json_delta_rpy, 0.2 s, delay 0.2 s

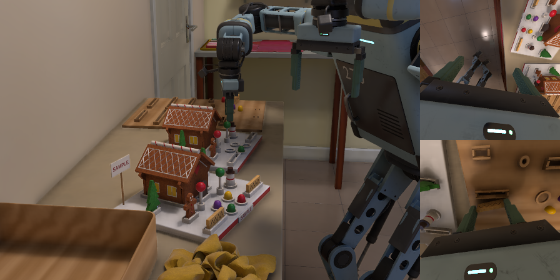R 381 -313 41, 0 0 -100, -28 -96 0, 60. L 401 271 265, 0 0 -100, 64 -77 0, 110. Base. Camera 920 1105 501, -30 -89 -34, -95 32 -1

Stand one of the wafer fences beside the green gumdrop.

{"right": {"position": {"x": 2.4, "y": 7.7, "z": 34.5}, "rotation": {"roll": 0.0, "pitch": 0.0, "yaw": -0.7}}}
